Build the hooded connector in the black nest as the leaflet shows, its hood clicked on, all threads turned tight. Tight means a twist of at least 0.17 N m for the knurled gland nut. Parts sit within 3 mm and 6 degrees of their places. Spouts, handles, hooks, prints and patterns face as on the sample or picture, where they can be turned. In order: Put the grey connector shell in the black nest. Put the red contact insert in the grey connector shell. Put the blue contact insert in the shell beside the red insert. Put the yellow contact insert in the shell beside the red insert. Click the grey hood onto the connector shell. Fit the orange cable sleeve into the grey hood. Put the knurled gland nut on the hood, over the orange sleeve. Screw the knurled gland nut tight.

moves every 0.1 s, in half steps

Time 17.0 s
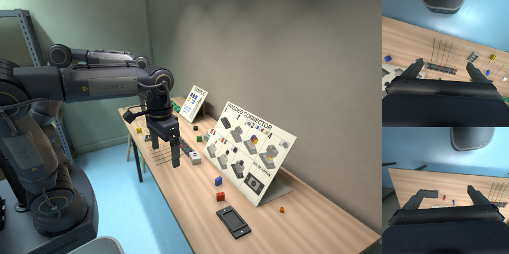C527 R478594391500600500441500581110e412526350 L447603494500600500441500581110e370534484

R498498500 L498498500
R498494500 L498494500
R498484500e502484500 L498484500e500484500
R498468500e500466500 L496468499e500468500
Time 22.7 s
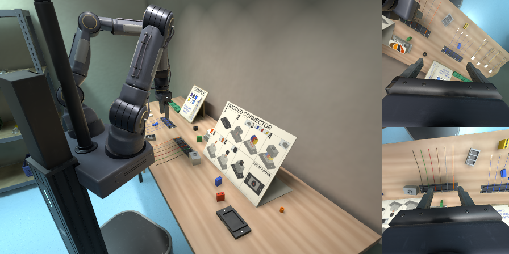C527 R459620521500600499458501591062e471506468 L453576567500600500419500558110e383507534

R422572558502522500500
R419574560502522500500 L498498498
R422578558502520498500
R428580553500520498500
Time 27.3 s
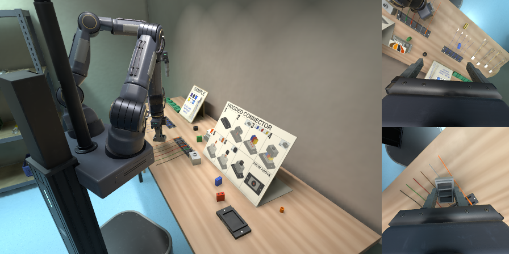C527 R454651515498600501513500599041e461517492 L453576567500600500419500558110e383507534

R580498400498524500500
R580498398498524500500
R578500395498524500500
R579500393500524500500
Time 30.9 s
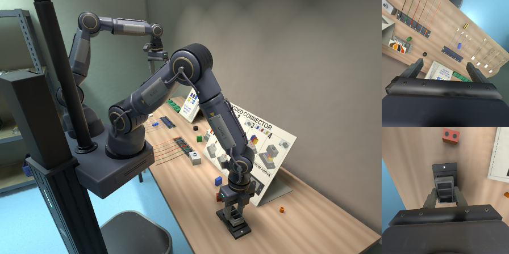C527 R531656389494600501590505544041e500529402 L453576567500600500419500558110e383507534

hold
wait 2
R496500499
R496504501
R496508503498500498500
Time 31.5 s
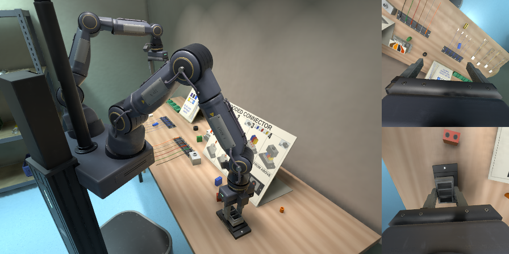C527 R531656389494600501590505544041e500529402 L453576567500600500419500558110e383507534

R497508504
R498506500
hold
R500500498
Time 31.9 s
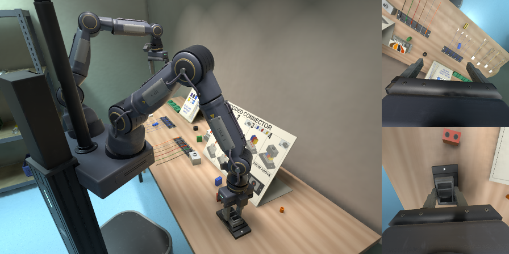C527 R531658389494600500590505544041e500530402 L453576567500600500419500558110e383507534

R502500498500500498500
R500504500499500494500
R496506499499500492500
R494506499499500492500
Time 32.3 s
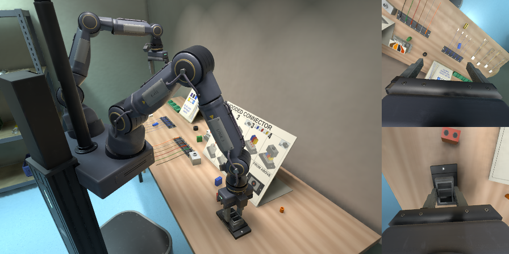C527 R531659389498600499590502544041e500530402 L453576567500600500419500558110e383507534

R494506501
R496504499
R496504499500500500500
hold
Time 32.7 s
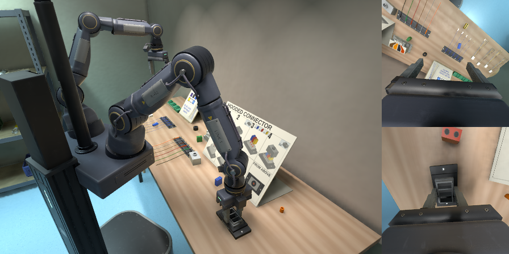C527 R531660389500600499590500544041e500530401 L453576567500600500419500558110e383507534

hold
R498498500
hold
hold
hold
R498498500500500500521
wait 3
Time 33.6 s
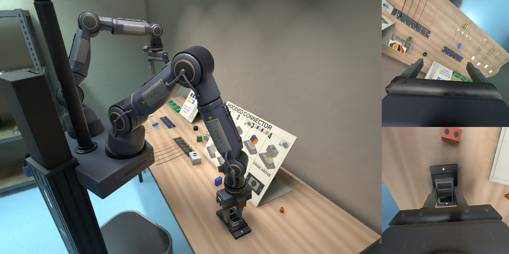C527 R531660389500600499590500544044e500530401 L453576567500600500419500558110e383507534

hold
hold
hold
hold
R496490499
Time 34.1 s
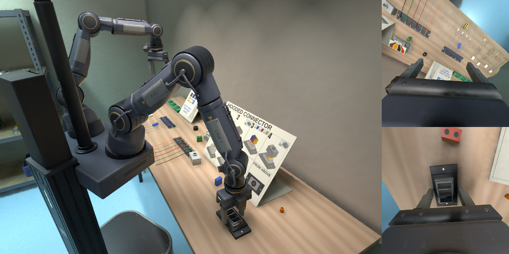C527 R531660389500600499590500544062e500530401 L453576567500600500419500558110e383507534

R496480501500502500500
R496470503500506500500
R495464507500508500482
R488468527500512500500
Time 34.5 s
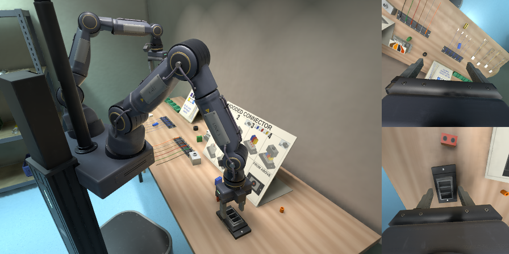C527 R531654391500600499592500540062e498526403 L453576567500600500419500558110e383507534

R484474548500516500500
R482484558502518500500
R483492554502516500500
R484498546500514500500
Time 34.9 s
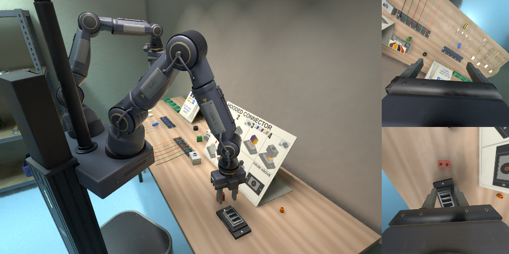C527 R527651403500600500596500528044e497521410 L453576567500600500419500558110e383507534

R484500542500512500500
R481500552500514500500
R480500558500516498500
R486506547500512498500
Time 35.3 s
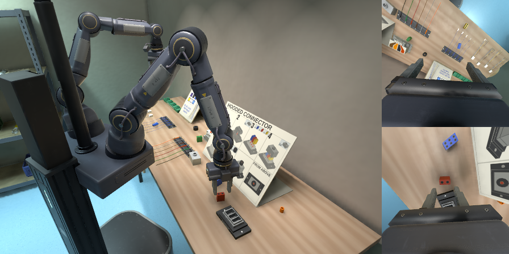C527 R524652414501600499598500518044e498519417 L453576567500600500419500558110e383507534

R490510527502508500500
R494512511
R496510501500502500500
R498506500
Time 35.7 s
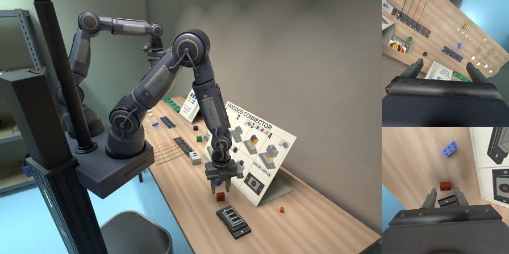C527 R523655416500600500599500515044e500521419 L453576567500600500419500558110e383507534

hold
hold
hold
R498510500
R498522500
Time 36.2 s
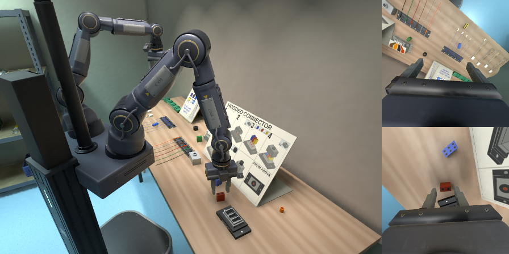C527 R523655416500600500599500515044e501522419 L453576567500600500419500558110e383507534

R498524500502500500500
R500518500502500500460
R498510502500500500460
R498504502500500500460
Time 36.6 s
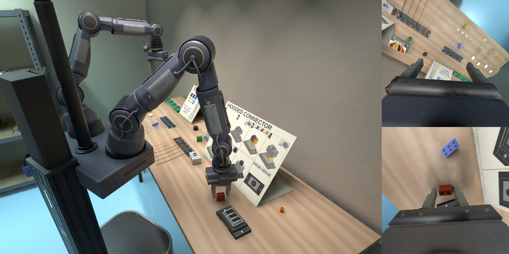C527 R524660416500600500599500515044e504525419 L453576567500600500419500558110e383507534

hold
R498498500500500500468
hold
hold
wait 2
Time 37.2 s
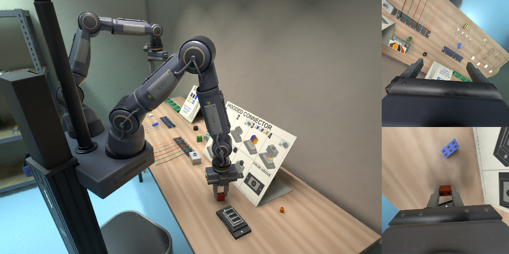C527 R524660416500600500599500515029e504525419 L453576567500600500419500558110e383507534

R498488500
R496476499502500502500
R496462499503496504500
R497452496503490504500
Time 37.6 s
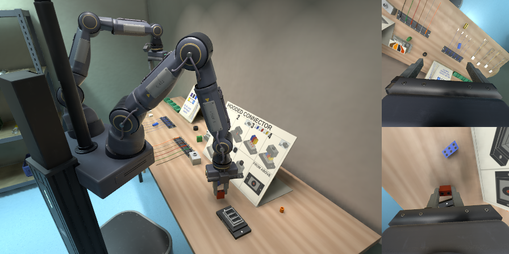C527 R523656416498600502599502516029e501522418 L453576567500600500419500558110e383507534

R503450480501486504500
R509452463501484504500
R515466448503484504500
R518478438503484504500e489504462
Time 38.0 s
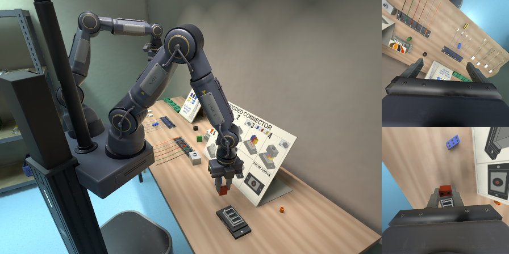C527 R525646409495600503596504527029e495517415 L453576567500600500419500558110e383507534

R513488447503488504500
R509494459503490504500
R512496455502488502500
R516494442502486502500
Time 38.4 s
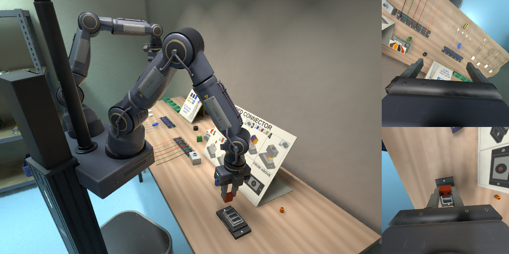C527 R529645399491600504593507536029e495520409 L453576567500600500419500558110e383507534

R514496443504488503500
R512502455504490503500
R505510474502492502500
R501516492
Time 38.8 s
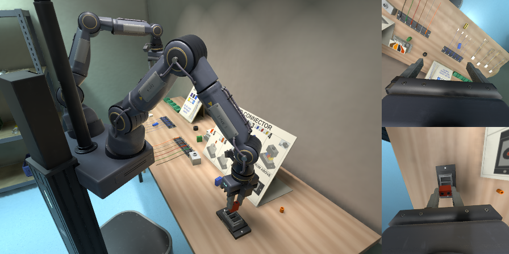C527 R532646389488599506590508544029e496524404 L453576567500600500419500558110e383507534

R498516500
R498514500
R498508500
R498502500
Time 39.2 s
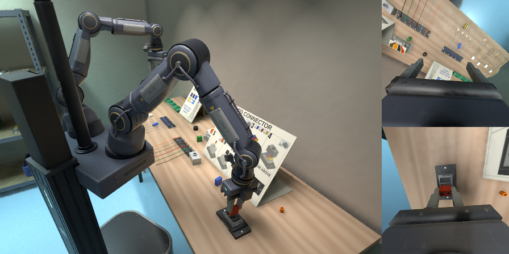C527 R532649389488599506589508544029e498526403 L453576567500600500419500558110e383507534

R498500500
hold
hold
hold
R496500499
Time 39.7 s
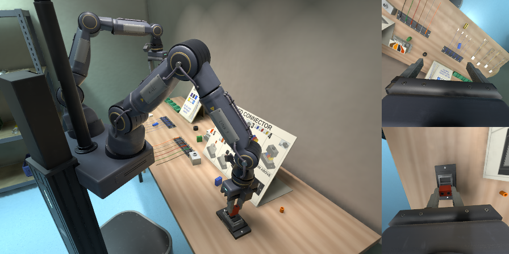C527 R532649389488599506589508544029e498526403 L453576567500600500419500558110e383507534

R496504499
R496508499
R498508500
hold
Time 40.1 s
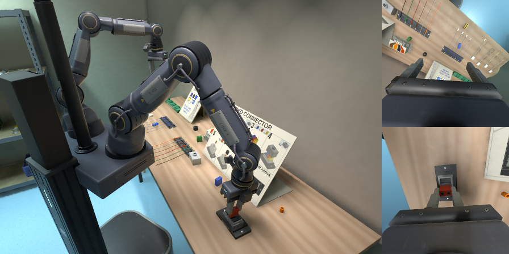C527 R531651389488599506589508544029e499527403 L453576567500600500419500558110e383507534

R500500502
R500500502502500498500
R498502500505500493500
R494504497506500487500
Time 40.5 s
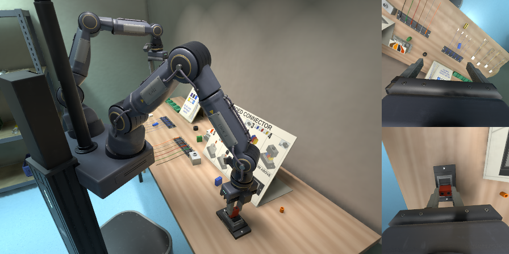C527 R532652389492599508590504544029e498527402 L453576567500600500419500558110e383507534

R494502497504500488500
R496502497
R498506498
R498510498498500498500
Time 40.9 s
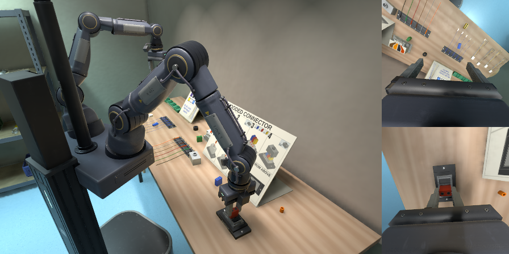C527 R531652389496599509590500544029e497527400 L453576567500600500419500558110e383507534

R498512500494500497500
R496514499494500497500
R496516501494500497500
R496516499
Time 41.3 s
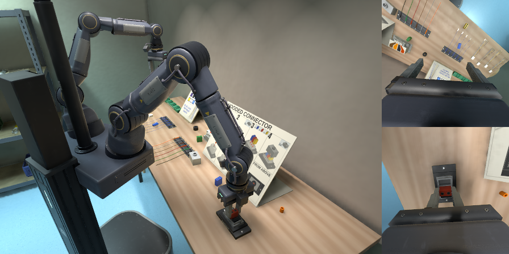C527 R531655389498600505590500544029e498527401 L453576567500600500419500558110e383507534

R498514500496500499500
R498516500496500499500
R496516499496500497500
R496516499
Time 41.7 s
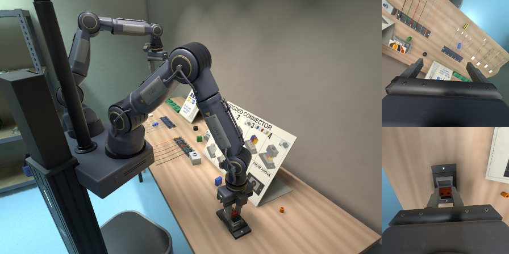C527 R531656389499600503590500544029e499528402 L453576567500600500419500558110e383507534

R496522499498500500500
R496526499496500499500
R496532501
R496534499500500498500
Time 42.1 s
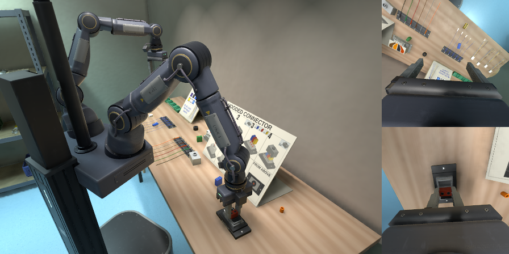C527 R531656390500600500590500544029e500528403 L453576567500600500419500558110e383507534

R500502498500500500500
hold
R500502498
hold
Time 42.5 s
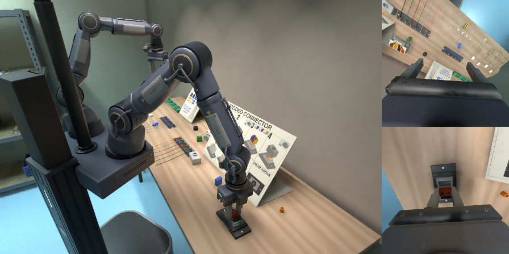C527 R532656389500600501590500544029e499527404 L453576567500600500419500558110e383507534

hold
hold
R498498500
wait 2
L496500499
R498498500500500500516
hold
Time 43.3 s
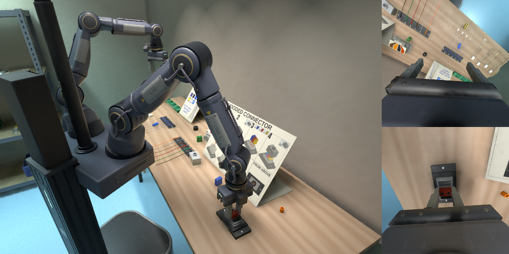C527 R532656389499600500590500544030e499527404 L453576567500600500419500558110e383507534

hold
hold
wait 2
R496490497
R496482497
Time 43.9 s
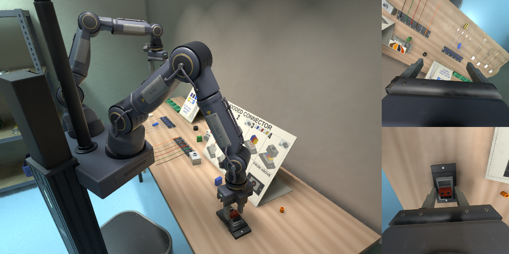C527 R531655389499600500590500544045e499527404 L453576567500600500419500558110e383507534

R495480505500498498500
R494482517500496498500
R490486545500494500500
R488490575498490500500
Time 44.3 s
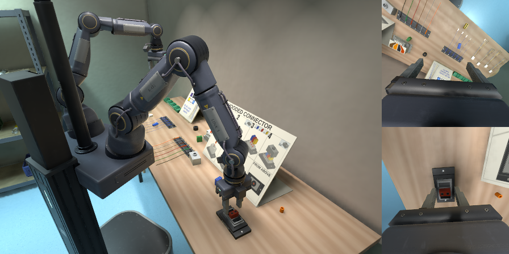C527 R531652394500600500589500546045e497523407 L453576567500600500419500558110e383507534

R482496603498486500500
R481498616500484500500
R477498626500484500500
R478498620500486500500
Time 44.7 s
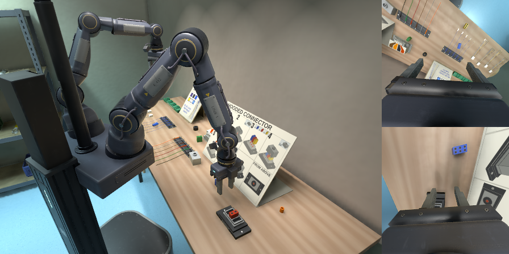C527 R527652418500600500583500556045e499520420 L453576567500600500419500558110e383507534

R481500611500486500500
R485504587500488500500
R489506555502492500500
R492508529502496500500
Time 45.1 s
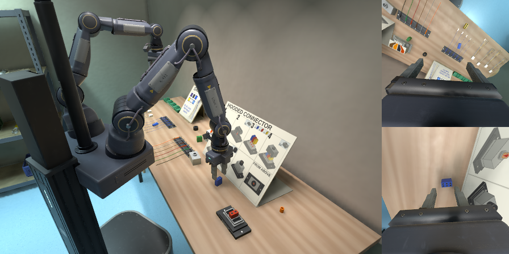C527 R524652437500600500578500563045e501519432 L453576567500600500419500558110e383507534

R496512512
R499512504
hold
hold
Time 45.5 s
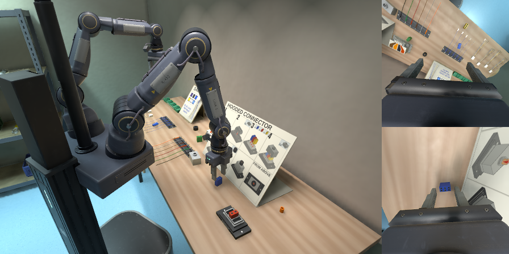C527 R524655439500600500577500563045e503521433 L453576567500600500419500558110e383507534

R496498499
hold
R498500500
R498510500500498500500
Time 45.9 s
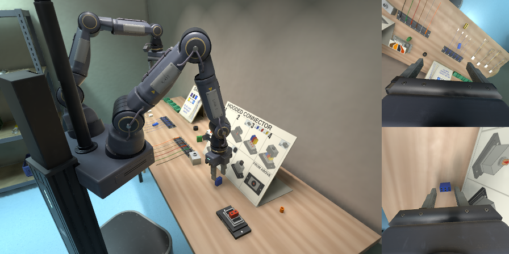C527 R524655439500600500577500563045e503521433 L453576567500600500419500558110e383507534

R496520499
R496522499
R496518501500500498460
R496510501500500498460
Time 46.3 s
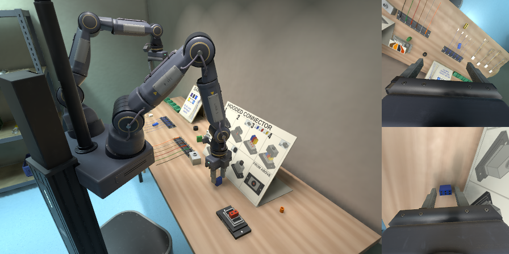C527 R524659439500600500577500564045e506524434 L453576567500600500419500558110e383507534

R496504499500500500460
hold
R498498500500500500460
hold
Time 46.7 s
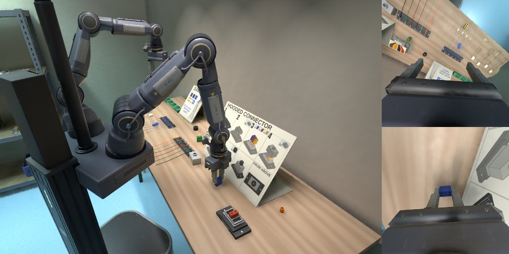C527 R523660439500600500577500564029e506525435 L453576567500600500419500558110e383507534

hold
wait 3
R498488498498500500500
R498474498496502499500
R498460500496504501500
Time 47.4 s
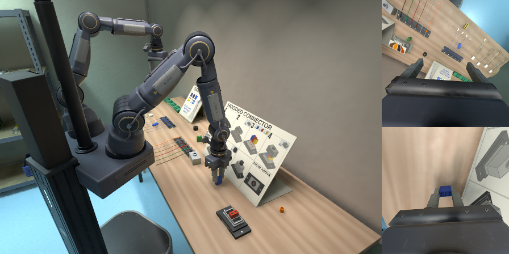C527 R524658439500600499577501564029e505523436 L453576567500600500419500558110e383507534

R499452496496506501500
R501452476496506499500
R502458452496508499500e470474468
R508468424496512501500
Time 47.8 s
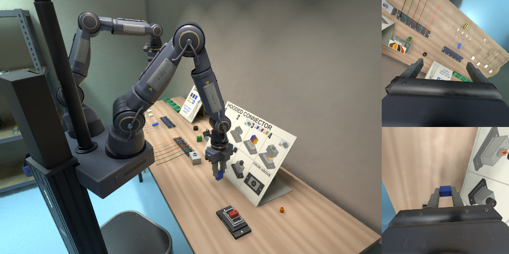C527 R524648434500600496580503560029e498516433 L453576567500600500419500558110e383507534

R510478411496512499500
R508488422496510499500
R506494440496506499500
R505496450496506501500
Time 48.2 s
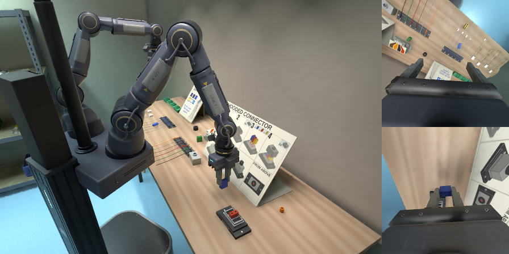C527 R526645417499600493584505553029e495515425 L453576567500600500419500558110e383507534

R505496446496506499500
R507494428494510499500
R508494412494512499500
R508498424496510499500
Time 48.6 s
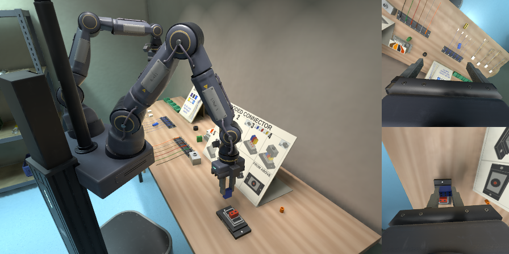C527 R528644403498599490588507547029e496516421 L453576567500600500419500558110e383507534

R505502444496506499500
R502508470
R500514488498502500500
R498518498
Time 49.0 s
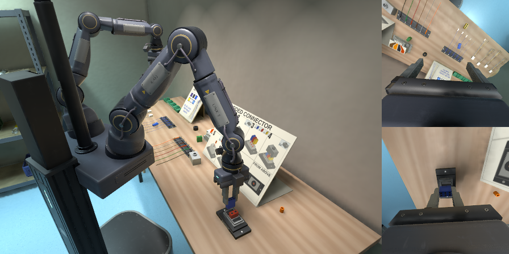C527 R529647395498599488589508544029e498519418 L453576567500600500419500558110e383507534

R498516500
R498508500
hold
hold
hold
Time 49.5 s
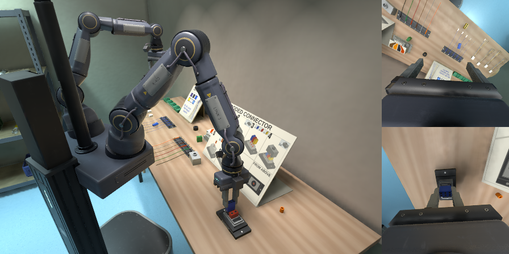C527 R529649395498599488589508544029e499521418 L453576567500600500419500558110e383507534

R498500500
hold
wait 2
R498500500
R498504498
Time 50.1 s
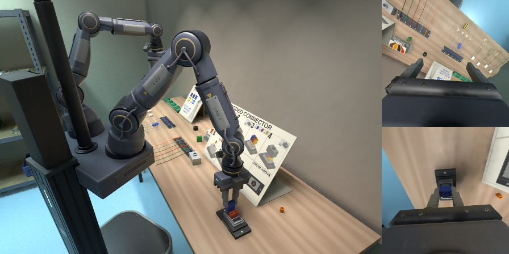C527 R529649395498599488589508544029e500521418 L453576567500600500419500558110e383507534

R498508498
R498506498500500498500
R498504500
R498502502
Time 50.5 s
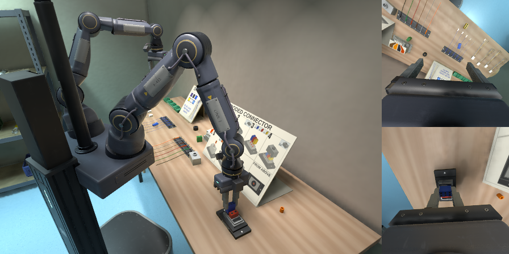C527 R529651394498599488590507544029e501522417 L453576567500600500419500558110e383507534

R499500504502500500500
R498500500510500499500
R497502496517500496500
R497504496517500496500
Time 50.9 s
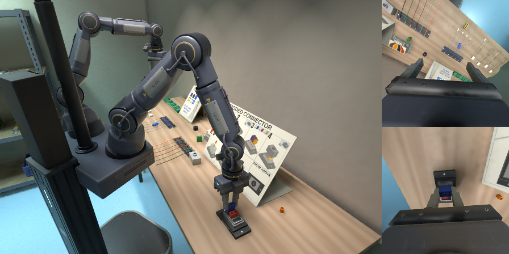C527 R529652394499600494590503544029e499522413 L453576567500600500419500558110e383507534

R498506498510500497500
R498510500
R498512500
R498512500
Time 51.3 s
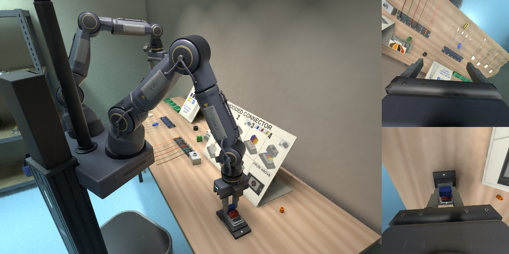C527 R529654394500600499590500545029e499524409 L453576567500600500419500558110e383507534

R498512500
R498512500502500498500
R498514500
R498514500500500500500
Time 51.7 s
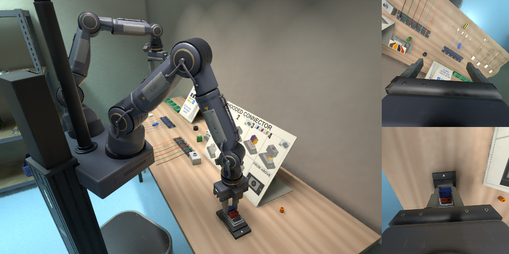C527 R529656394501600500590499544029e500526407 L453576567500600500419500558110e383507534

R498512500
R498516500
R498522500
R498526500
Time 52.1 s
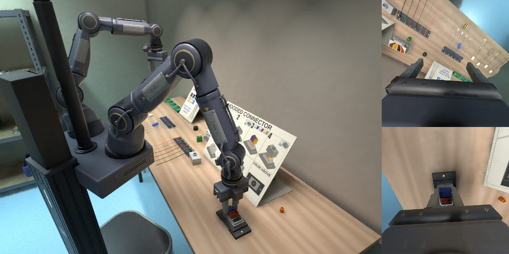C527 R529656394501600500590500544029e501526408 L453576567500600500419500558110e383507534

R498530500
R498532500
R500502498
hold
